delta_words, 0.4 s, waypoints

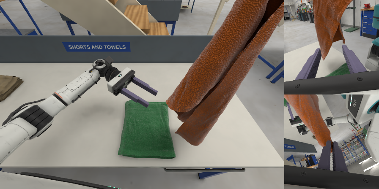R 192 -46 182, -85 53 -3, -33 -57 -75, 7. L 32 355 293, 83 17 -52, -53 0 -85, 60. Base. Head 9 49. Camera 1360, 0 75 66, 100 0 0

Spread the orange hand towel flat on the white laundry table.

R left 1 tipaway 0 open 1 L left 1 down 5 near 33 tipaway 1 tipleft 1 close 8 B500500500
